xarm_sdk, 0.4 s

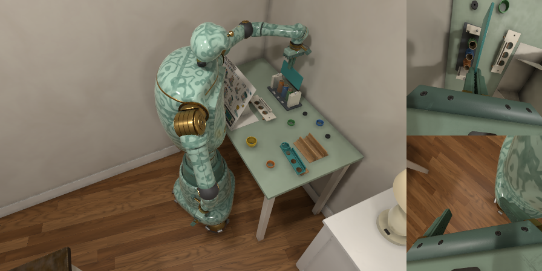R 22 -298 480, -41 -5 -91, 20 97 -15, 110. L 460 474 1009, -4 -4 -100, -81 -59 6, 3. Base. Camera 308 -869 1956, -20 61 -77, 97 21 -8
right.set_servo_cartesian([22.3, -298.2, 480.1, -171.0, -22.5, 165.0])
right.set_gripper_position(850)
left.set_servo_cartesian([459.8, 474.3, 1009.0, 176.6, -0.7, -53.9])
left.set_gripper_position(23)
base.move(0.0, 0.0, 0.0)

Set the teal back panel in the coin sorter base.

right.set_servo_cartesian([22.2, -298.3, 480.1, -171.0, -22.5, 165.0])
left.set_servo_cartesian([471.6, 518.6, 973.8, 179.5, -0.3, -57.0])
left.set_gripper_position(0)
base.move(-0.1, 0.2, 0.0)
